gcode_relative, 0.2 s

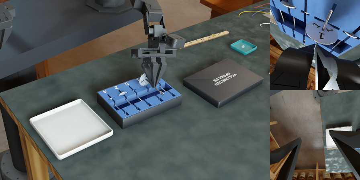R 406 -251 234, -2 -5 -100, 3 100 -5, 66. L 643 125 70, 42 -36 -83, 18 93 -31, 2. Camera 1256 -595 744, -56 58 -60, 70 71 3

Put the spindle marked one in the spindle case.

T2 G91 G1 X0.5 Y-0.1 Z-1.4 A0.0 B0.0 C0.0 S0.5
